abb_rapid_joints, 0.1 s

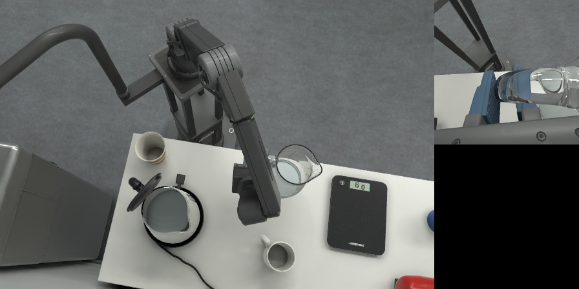R joints 12 41 81 24 105 23, 379 -49 197, -59 53 -60, 64 76 4, 20. Camera 511 -259 1140, -22 16 -96, 58 81 0
MoveAbsJ [11.7,41.3,81.1,24.4,104.9,23.2], vmax, fine, tool0;
g_MoveTo 19.7;

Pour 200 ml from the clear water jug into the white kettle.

MoveAbsJ [9.3,44.7,76.9,20.5,106.9,16.1], vmax, fine, tool0;
g_MoveTo 0.3;
